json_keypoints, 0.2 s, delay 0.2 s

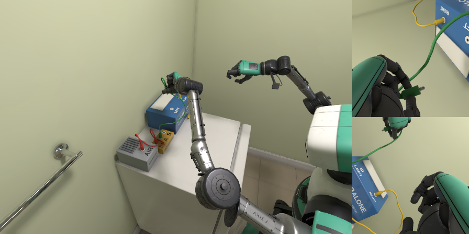R 580 -259 1147, 65 -9 -76, 65 59 49, 13, tips 17 27 107, 18 67 108, 7 44 74, -10 40 66, -21 39 60. L 777 17 1150, 86 21 -46, -24 97 0, 1, tips 17 -35 106, 19 -57 107, 7 -44 63, -10 -42 56, -22 -42 51. Base. Camera 293 526 1553, 49 -60 -63, -78 -63 -1
{"right": {"points": [501.7, -248.1, 1237.8, 568.7, -268.8, 1139.0, 590.4, -249.2, 1155.3], "thumb": [16.7, 26.9, 106.6], "index": [17.8, 67.0, 107.6], "middle": [6.6, 43.6, 74.2], "ring": [-10.0, 40.2, 65.8], "little": [-21.2, 38.8, 59.7]}, "left": {"points": [673.1, -8.1, 1205.3, 774.2, 27.2, 1150.1, 779.2, 6.9, 1150.2], "thumb": [17.5, -34.9, 105.5], "index": [18.7, -57.3, 107.3], "middle": [6.8, -44.5, 62.7], "ring": [-10.4, -41.9, 56.3], "little": [-22.0, -41.9, 51.4]}, "base": [0.0, 0.0, 0.000]}

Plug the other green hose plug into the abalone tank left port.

{"right": {"points": [501.8, -248.3, 1237.9, 568.8, -269.0, 1139.1, 590.6, -249.3, 1155.5], "thumb": [16.8, 26.9, 106.6], "middle": [6.6, 43.6, 74.3], "ring": [-10.1, 40.1, 65.4], "little": [-20.9, 38.8, 59.7]}, "left": {"points": [719.2, -56.2, 1134.8, 824.7, -18.7, 1090.6, 829.8, -38.1, 1090.7], "thumb": [20.9, -58.9, 89.9], "index": [23.7, -34.2, 90.3], "middle": [6.8, -44.6, 62.7], "ring": [-10.1, -41.7, 56.3], "little": [-21.5, -41.4, 51.6]}, "base": [0.1, 0.0, 0.000]}
